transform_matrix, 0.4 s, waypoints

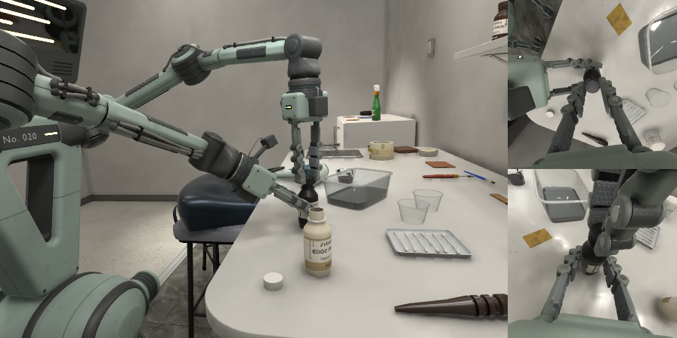R 693 86 44, 74 36 -57, 44 -90 0, 39. L 693 86 120, 1 -1 -100, 70 71 0, 27. Camera 723 -550 267, -21 95 -21, 98 21 -6
right matrix: 0.513 0.441 0.736 0.693 0.249 -0.897 0.365 0.086 0.822 -0.004 -0.570 0.044; gripper: 0.039
left matrix: -0.712 0.702 0.006 0.693 0.702 0.712 -0.007 0.086 -0.009 -0.001 -1.000 0.120; gripper: 0.027

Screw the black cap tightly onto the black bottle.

right matrix: 0.517 0.439 0.735 0.694 0.252 -0.899 0.359 0.085 0.818 0.000 -0.576 0.044; gripper: 0.000
left matrix: -0.222 0.975 0.003 0.693 0.975 0.222 -0.008 0.086 -0.008 0.001 -1.000 0.118; gripper: 0.000
